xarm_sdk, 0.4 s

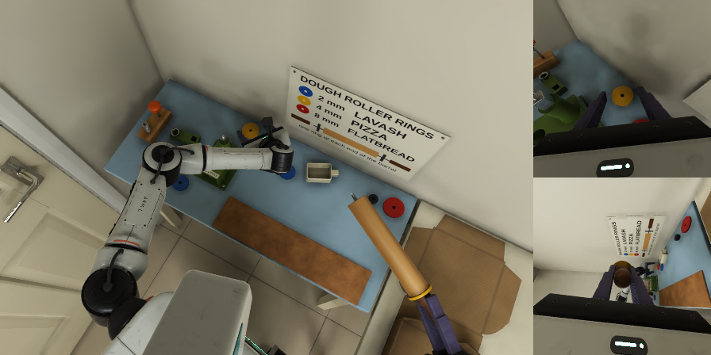R 444 -257 234, 52 84 14, -5 19 -98, 33. L 610 383 32, 33 67 -66, 90 -43 1, 73. Base. Camera 189 -10 1130, 28 22 -94, 62 -78 0
right.set_servo_cartesian([444.3, -257.3, 233.7, -82.1, 8.3, -30.8])
right.set_gripper_position(218)
left.set_servo_cartesian([610.2, 382.7, 31.9, 179.2, -48.4, 64.9])
left.set_gripper_position(487)
base.move(0.0, 0.0, 0.0)

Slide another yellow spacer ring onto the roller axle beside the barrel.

right.set_servo_cartesian([445.2, -256.5, 234.6, -81.2, 8.5, -30.6])
right.set_gripper_position(0)
left.set_servo_cartesian([614.6, 394.3, 16.6, 179.6, -48.2, 64.6])
left.set_gripper_position(498)
base.move(-0.4, -0.2, 0.0)
